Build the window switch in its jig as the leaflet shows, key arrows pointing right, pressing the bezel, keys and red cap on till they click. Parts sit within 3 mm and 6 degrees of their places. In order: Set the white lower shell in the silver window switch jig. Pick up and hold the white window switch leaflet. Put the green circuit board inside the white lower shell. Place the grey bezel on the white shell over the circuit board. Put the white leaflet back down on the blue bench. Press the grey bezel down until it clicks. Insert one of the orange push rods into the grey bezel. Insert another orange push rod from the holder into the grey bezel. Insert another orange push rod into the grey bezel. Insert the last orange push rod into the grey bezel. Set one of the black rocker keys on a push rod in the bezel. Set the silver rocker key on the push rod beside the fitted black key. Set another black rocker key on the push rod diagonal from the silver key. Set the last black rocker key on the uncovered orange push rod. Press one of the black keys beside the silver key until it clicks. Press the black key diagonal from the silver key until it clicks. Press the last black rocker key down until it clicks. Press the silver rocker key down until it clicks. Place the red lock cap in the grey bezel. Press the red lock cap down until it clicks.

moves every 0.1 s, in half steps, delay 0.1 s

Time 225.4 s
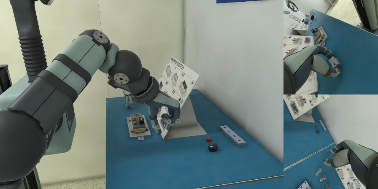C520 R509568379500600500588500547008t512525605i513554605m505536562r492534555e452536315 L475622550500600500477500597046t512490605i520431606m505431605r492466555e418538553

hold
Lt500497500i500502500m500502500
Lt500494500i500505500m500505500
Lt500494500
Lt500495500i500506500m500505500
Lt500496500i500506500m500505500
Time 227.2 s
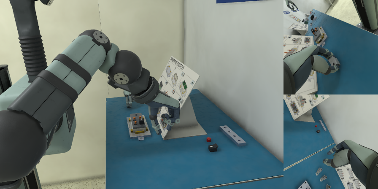C520 R509568379500600500588500547008t512525605i513554605m505536562r492534555e452536315 L475622550501600500477500597021t512479605i520446606m505444605r492466552e418538553

Lr500500498
hold
Lt501489497i499507498m500505498
Lt500496499i500502499m500502499
Lt500501500i500499500m500499500r500500501
hold
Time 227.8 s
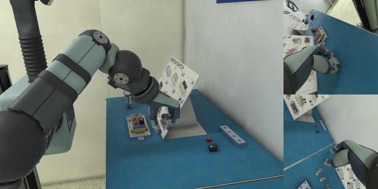C520 R509568379500600500588500547008t512525605i513554605m505536562r492534555e452536315 L475622550501600500477500597023t512480605i521445606m505444605r492466550e418538553

Li500499500m500499500
Lt500501500i500499500m500499500
Lt500503500i500497500m500497500
Lt500506500i499492500m500494500r500500501
Lt501508500i499490499m500491500r500500503
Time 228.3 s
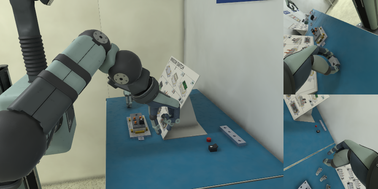C520 R509568379500600500588500547008t512525605i513554605m505536562r492534555e452536315 L475622550501600500477500597028t512482605i521442606m505441605r492466551e418538553

Lt501508500i499490499m500491500r500500503
Lt500504500r500500503
Li500497500
hold
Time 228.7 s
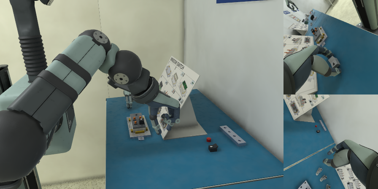C520 R509568379500600500588500547008t512525605i513554605m505536562r492534555e452536315 L475622550501600500477500597045t513490605i520432605m505432605r492466554e418538553

hold
L498496498
L498482498
L498466498
L496456499
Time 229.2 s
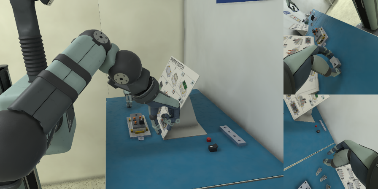C520 R509568379500600500588500547008t512525605i513554605m505536562r492534555e452536315 L475618550501600500478500597046t512490605i520431605m505431605r492466555e417536552

L498454500
L506466501500500502500
L512484502
L508494501
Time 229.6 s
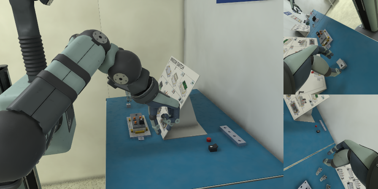C520 R509568378500600500588500547008t512525605i513554605m505536562r492534555e452536315 L476612550500600500478500597046t512490605i520431605m505431605r492466555e417533550

hold
L498498498
hold
hold
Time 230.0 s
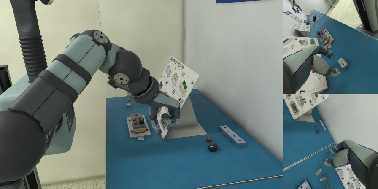C520 R509568379500600500588500547008t512525605i513554605m505536562r492534555e452536315 L477611550500600500478500597046t512490605i520431605m505431605r492466555e418532550

hold
hold
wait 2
L492512499500506500500
L488526498500510500500
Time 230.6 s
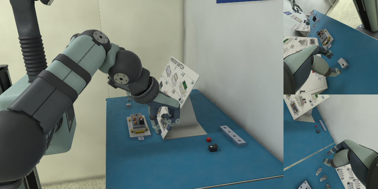C520 R509568378500600500588500547008t512525605i513554605m505536562r492534555e452536315 L476612550500600500479500598046t512490605i520431605m505431605r492466555e419532550

L488534496500508500500
L492538497500506500500
L496532499
L498524500
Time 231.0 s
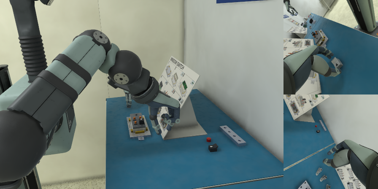C520 R509568379500600500588500547008t512525605i513554605m505536562r492534555e452536315 L475620550499600500484500599046t512490605i520431605m505431605r492466555e421535551

L498512498
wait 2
Lt500498500i500502500m500502500
Lt500495500i500505500m500505500
Lt500495500m500505500
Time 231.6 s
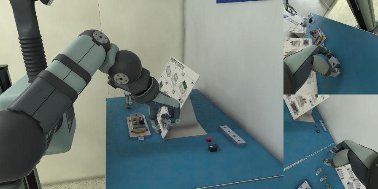C520 R509568379500600500588500547008t512525605i513554605m505536562r492534555e452536315 L475622550500600500484500599045t512489605i520432605m505432605r492466555e421536551

Lt500495500i500505500m500505500
Lt500495500i500505500m500505500
Lt500495500i500505500m500505500
Lt500495500i500505500m500505500
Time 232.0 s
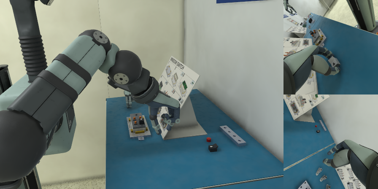C520 R509568379500600500588500547008t512525605i513554605m505536562r492534555e452536315 L475622550500600500484500599032t512483605i520439605m505439605r492466555e421536551

Lt500495500i500505500m500505500
Lt500494500i500505500m500505500
Lt500497500i500505500m500506500
Lt500496499i500502499m500502499
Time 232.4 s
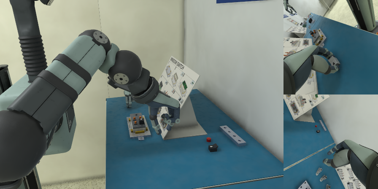C520 R509568379500600500588500547008t512525605i513554605m505536562r492534555e452536315 L475622550500600500484500599023t512479605i520443606m505444606r492466555e421536551

Lt501490497i499504499m500503498r500500499
Lt502483495i499505498m499505497r500500497
Li499506498m499506497
Lt501485496i499508498m500508497
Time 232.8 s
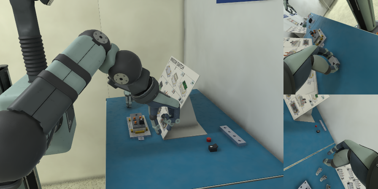C520 R509568379500600500588500547008t512525605i513554605m505536562r492534555e452536315 L475622550500600500484500599022t513478604i520444605m505444605r492466553e421536551

Lr500500498
Lr500500498
Lr500500498
hold
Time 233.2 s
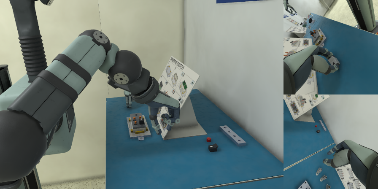C520 R509568379500600500588500547008t512525605i513554605m505536562r492534555e452536315 L475622550500600500484500599021t513478605i519444605m506444605r492466551e421536551

L498496500r500500498
L498480500
L497460496e488486496
L497438479m499507498r500499498e479478493
L497426463
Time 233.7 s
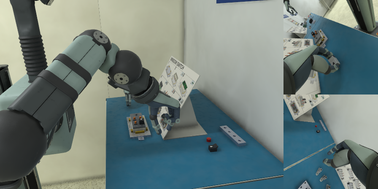C520 R509568379500600500588500547008t512525605i513554605m505536562r492534555e452535315 L475618550500600500484500599021t513478605i519444605m506444605r492466549e420534551

L496446441e465500504
L496472421e466560528
L495488413r499499499e474582533
L494494404500502500500e485572524
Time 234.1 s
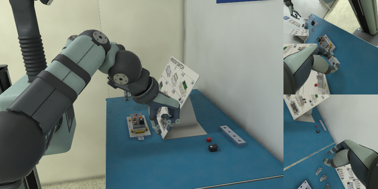C520 R509568378500600500588500547008t512525605i513554605m505536562r492534555e452536315 L475607537500600500484500599021t513478605i519444605m505444605r492465547e412537553

L496496393e500554514
L502496389e513526506
L510494390e527494497
L518496389e542466489
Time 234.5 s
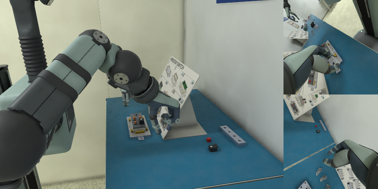C520 R509568379500600500588500547008t512525605i513554605m505536562r492534555e452536315 L474606516500600501485499599021t513478605i519444605m505444605r491464546e412548556

L526496392498502500500e557452483
L531496397
L532498407
L530498421
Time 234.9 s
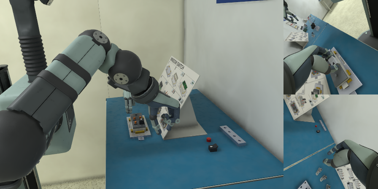C520 R509568378500600500588500547008t512525605i513554605m505536562r492534555e452535315 L481605491500600501485499599021t513478605i519444605m505444605r491464546e427537550

L524498441
L517498460
L509498477498502500500
L503498490
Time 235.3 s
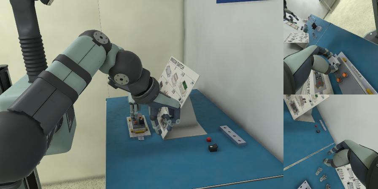C520 R509569378500600500588500547008t512525605i513554605m505536562r492534555e452536315 L486604479500600501485499599021t513478605i519444605m505444605r491464546e435533546

hold
hold
hold
hold
L498500502
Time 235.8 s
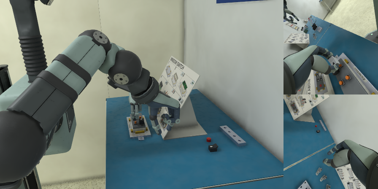C520 R509568378500600500588500547008t512525605i513554605m505536562r492534555e452536315 L486604478500600500486500599021t513478605i519444605m505444605r491464546e436533546

L499500504
hold
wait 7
L498500500
L498506502
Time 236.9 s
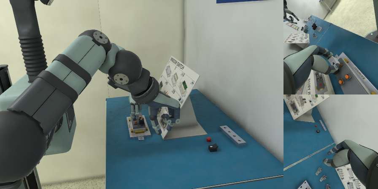C520 R509568378500600500588500547008t512525605i513554605m505536562r492534555e452536315 L487604479500600500486500599021t513478605i519444605m505444605r491464546e436533546

L498510502498502498500
L500510502
L498510502
L498510502
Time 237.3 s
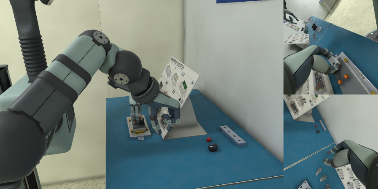C520 R509568378500600500588500547008t512525605i513554605m505536562r492534555e452536315 L487607479501600499487501599021t513478605i519444605m505444605r491464546e436534546

L498510500t500486496
L498510500
L498510500
L498510500
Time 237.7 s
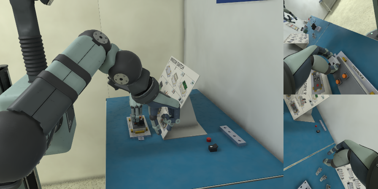C520 R509568378500600500588500547008t512525605i513554605m505536562r492534555e452536315 L487609479500600499487501599021t512478604i519444605m505444605r491464546e437535546

L498510500
L498510500
L498508500
hold
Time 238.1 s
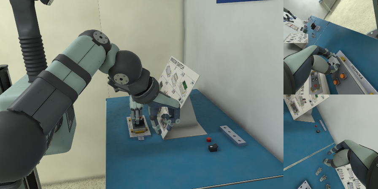C520 R509568378500600500588500547008t512525605i513554605m505536562r492534555e452536315 L487611479500600499487501599021t512478604i519444605m505444605r491464546e438535546

hold
L498500502t501489497i500505498m500506498
Lt500496499i500502499m500502499
Lt500501500i500499500m500499500
hold
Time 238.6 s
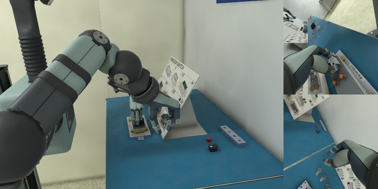C520 R509568378500600500588500547008t512525605i513554605m505536562r492534555e452536315 L487612479501600499487501599022t512479604i520444605m505444605r491464546e438535546

Lt500501500i500499500m500499500
Li500499500m500499500
Lt500503500i500497500m500497500
Lt501506500i500494500m500494500r500501503
Lt501505500r500501504
Lr500500505
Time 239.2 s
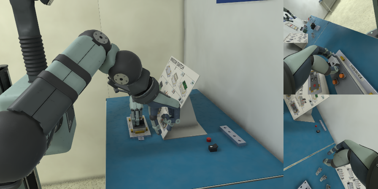C520 R509568378500600500588500547008t512525605i513554605m505536562r492534555e452536315 L487612479501600499487501599032t512484605i520439605m505438605r491465548e438535546

Lr501501505
Lr501501504
L498496500r500501504
L498480500
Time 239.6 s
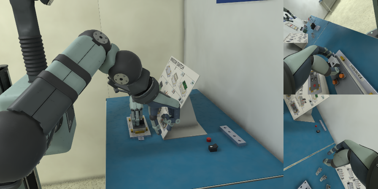C520 R509568378500600500588500547008t512525605i513554605m505536562r492534555e452536315 L487612479501600499487501599036t512485604i520437605m505436605r492466554e438535546

L498464502t500501500i500498500m500498500
L498462518502500500500t500505500i500495500m500495500
L501468540502498500500
L503484569504496501500
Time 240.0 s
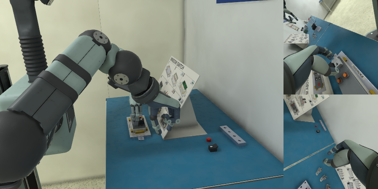C520 R509569378500600500588500547008t512525605i513554605m505536562r492534555e452536315 L487605482501600500487500599042t512488604i520434605m505433605r491466555e433533547

L504500595506494503500
L504506607506492503500
L504508609508492501500
L502508609508494501500
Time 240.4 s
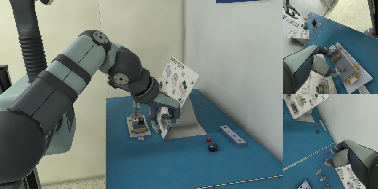C520 R509568378500600500588500547008t512525605i513554605m505536562r492534555e452536315 L488605502499600503482497598046t512490604i520432605m505431605r491466556e425536550

L502508609508494501500
L504506609508492501500
L504506609508492503500
L504508609508494503500
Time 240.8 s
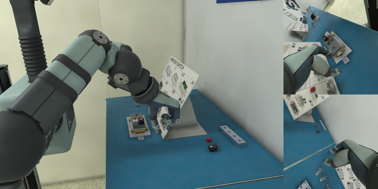C520 R509568378500600500588500547008t512525605i513554605m505536562r492534555e452536315 L489607524498600507477492597046t512490604i520432605m505431605r491466556e423536551

L504508607508494501500
L504506607508492501500
L505506605508492501500
L505508603508494501500
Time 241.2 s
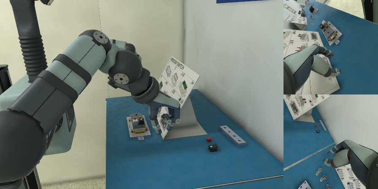C520 R509568378500600500588500547008t512525605i513554605m505536562r492534555e452536315 L490609551496599513471487595046t512490604i520432605m505431605r491466556e430533548

L504508597506494501500
L503506585506494501500
L503504569506496501500
L502502549504498501500
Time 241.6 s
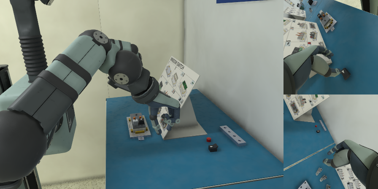C520 R509568379500600500588500547008t512525605i513554605m505536562r492534555e452536315 L491610572494598517468482593046t512490604i520432605m505431605r491466556e440536545

L498500532502498500500
L498498516502498500500
hold
hold
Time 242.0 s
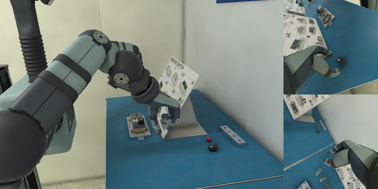C520 R509568379500600500588500547008t512525605i513554605m505536562r492534555e452536315 L491611578493598518466481592046t512490604i520432605m505431605r491466556e443538545

hold
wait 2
L499498496
hold
hold
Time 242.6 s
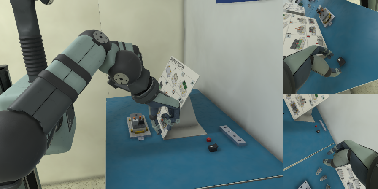C520 R509568379500600500588500547008t512525605i513554605m505536562r492534555e452536315 L491611577493598518466481592046t512490604i520432605m505431605r491466556e443538545

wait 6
L492512497
L491524495500498500500
L492532497
L494534497
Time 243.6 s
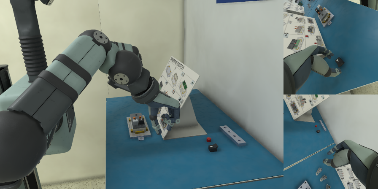C520 R509568379500600500588500547008t512525605i513554605m505536562r492534555e452536315 L490614577493598518466481592046t512490604i520432605m505431605r491466556e441540546

L494530497
L498522498
L498510498
hold
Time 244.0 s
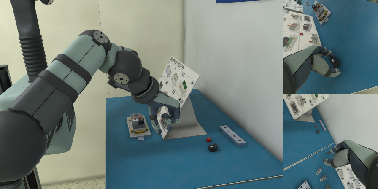C520 R509568379500600500588500547008t512525605i513554605m505536562r492534555e452536315 L490620577493598518466481592046t512490604i520432605m505431605r491466556e441542547

hold
hold
Lt500495500i500504500m500504500
Lt500494500i500505500m500505500
Lt500494500i500505500m500505500
